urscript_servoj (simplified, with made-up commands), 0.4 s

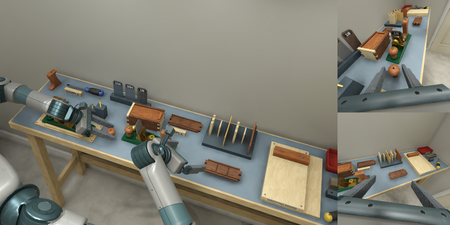R joints 56 67 -27 138 -123 103 61, 565 -415 236, 73 -15 -67, -21 -98 0, 128. L joints 65 38 -78 127 -143 61 48, 596 5 38, 54 -54 -64, -71 -71 0, 58. Torso joints 674. Base. Camera -80 -747 1200, 58 38 -72, 59 -81 4
right: servoj([0.9861, 1.1647, -0.4660, 2.4050, -2.1458, 1.8045, 1.0610])
right: rq_move(0)
left: servoj([1.1367, 0.6614, -1.3595, 2.2193, -2.4897, 1.0707, 0.8291])
left: rq_move(140)
set_torso([0.674])
set_base([0.000, 0.000, 0.0000])

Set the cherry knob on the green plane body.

left: servoj([1.1301, 0.6587, -1.3593, 2.2182, -2.5047, 1.0691, 0.8297])
left: rq_move(219)
set_base([0.000, 0.000, 0.0001])
